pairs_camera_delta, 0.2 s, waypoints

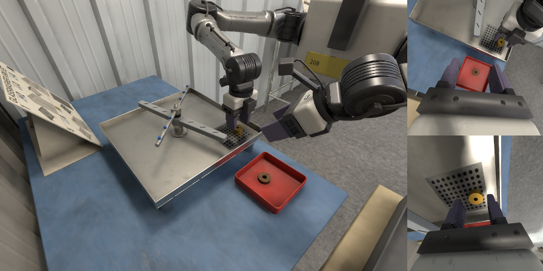R 111 -47 655, 3 76 64, 81 -39 43, 46. L 159 -24 446, -55 29 78, 58 -54 61, 60. Camera 506, -3 -76 -64

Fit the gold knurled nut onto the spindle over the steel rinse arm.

R: position x=+2 y=+19 z=+18 rotation rx=+0.0 ry=+0.1 rz=+0.1 grip=-4 | L: position x=+0 y=+0 z=+0
